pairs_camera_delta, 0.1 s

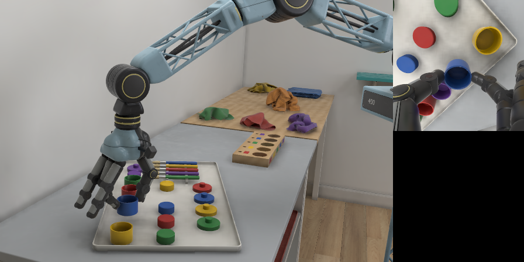R -168 160 1072, -4 97 25, -77 13 -63, 45, tips 0 -37 176, 30 108 170, 0 32 178, -30 108 170. Base. Camera 510, 4 -97 -25

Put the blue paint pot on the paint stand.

position x=+21 y=-32 z=+26 rotation rx=+0.0 ry=+1.5 rz=+0.4 grip=-15 thumb thumb_x=+0 thumb_y=+9 thumb_z=-2 index index_x=+0 index_y=+0 index_z=+0 middle middle_x=+0 middle_y=-12 middle_z=-3 ring ring_x=+0 ring_y=+0 ring_z=+0
